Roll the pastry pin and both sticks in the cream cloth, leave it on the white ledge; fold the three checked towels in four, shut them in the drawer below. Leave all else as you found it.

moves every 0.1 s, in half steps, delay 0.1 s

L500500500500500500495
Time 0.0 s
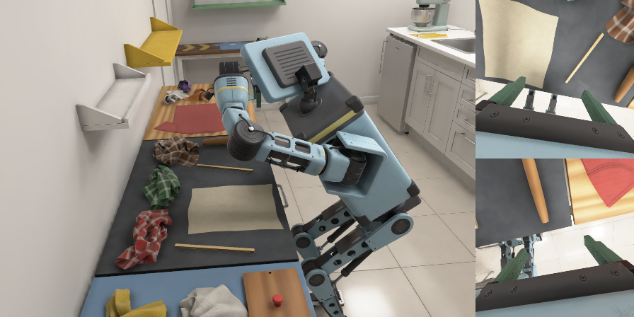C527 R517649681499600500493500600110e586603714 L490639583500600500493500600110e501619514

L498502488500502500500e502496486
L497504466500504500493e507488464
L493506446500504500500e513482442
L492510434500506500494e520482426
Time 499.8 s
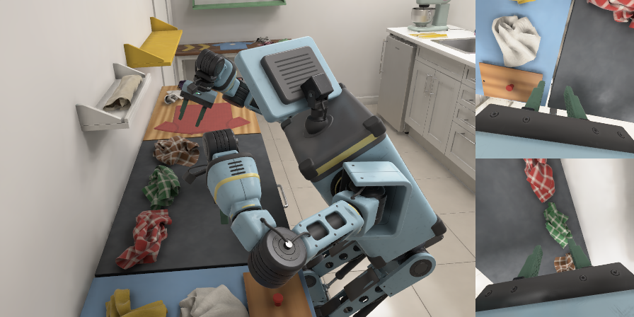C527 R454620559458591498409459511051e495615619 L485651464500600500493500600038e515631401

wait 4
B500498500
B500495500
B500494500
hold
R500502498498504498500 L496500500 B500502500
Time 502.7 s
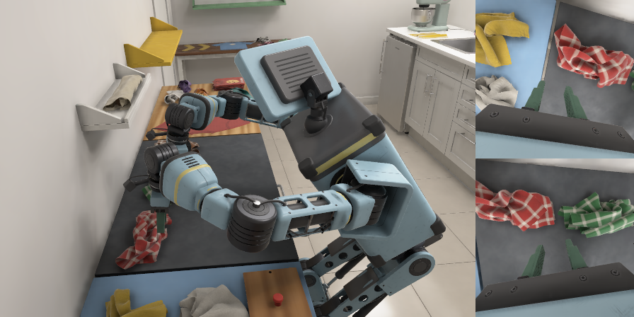C527 R439661531480598500472495596042e486622597 L437664473486599499493500600038e501625423

R489526480492530498500 L468512507498500506500
R492520488494526498500 L478508505500500504500
R496510494498514498500
R498500498500504500500 L498500500500500502500
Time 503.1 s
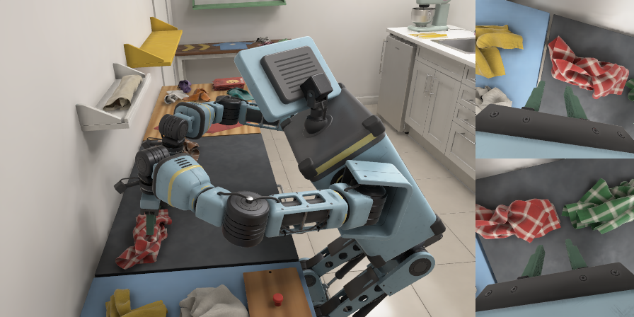C527 R436666528483599499493500600042e485624593 L431666475483599499493500600038e500626427

R500498500 L500500500
hold
R502500506 L494504498
R510496516500500496500 L476510491500500504500
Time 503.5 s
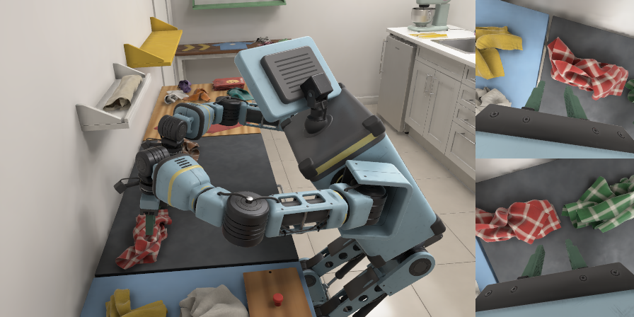C527 R436666528483598499493500600042e485624593 L431666475483598499493500600038e500626427

R515492530498500494500 L460520487500500508500
R519490542498500494500 L448526483500500508500
R521490547500500494500 L442530483500500508497
R523488549500500492500 L444530483500500508497
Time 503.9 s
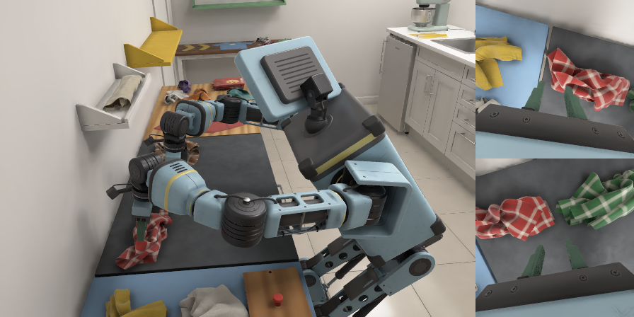C527 R440664535486599498493501600042e486624602 L421671472478598499493500600037e498629431

R523490547500500492500 L454528485500500508500
R523492545500500494500 L470524491498500508500
R521492541500500494500e513494538 L482522496
R519494538500500494500 L488518498
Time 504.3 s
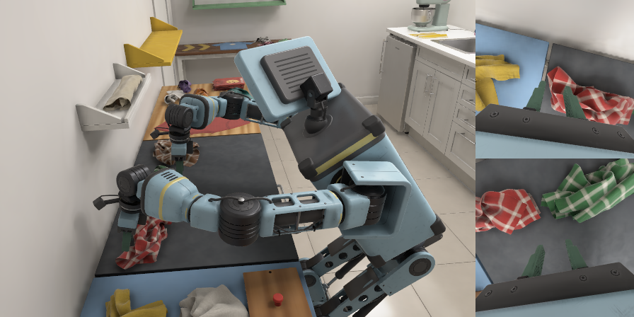C527 R445662545491600499493501600042e489624611 L413677469473596498493500600035e496632434

R517494538 L492518498
R519496538502500496500 L492518500
R519494536502500494500 L494516500
R517494534500500494500 L496514500
